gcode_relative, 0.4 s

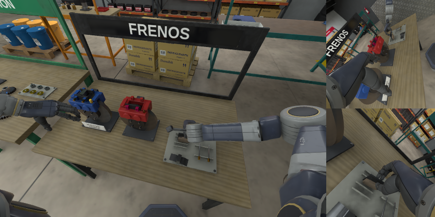R 501 -124 83, 0 0 -100, 99 -13 0, 14, tips 15 33 124, 23 61 125, 6 62 125, -10 40 66, -21 39 60. L 437 413 277, 11 -13 -99, -35 92 -16, 96, tips 15 12 123, 21 -106 124, 4 -106 125, -13 -107 122, -28 -104 102. Base. Head 0 49. Camera 112 1 743, 66 0 -75, 0 -100 0

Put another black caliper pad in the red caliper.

T1 G91 G1 X0.0 Y0.0 Z0.0 A0.0 B0.0 C0.0 S5.6
T1 M100 (thumb) 0.0 5.5 -0.4
T1 M100 (index) 0.5 -3.2 0.1
T1 M100 (middle) 0.0 -3.1 -0.3
T1 M100 (ring) 0.7 0.9 -0.8
T1 M100 (little) 0.5 -0.4 -0.6
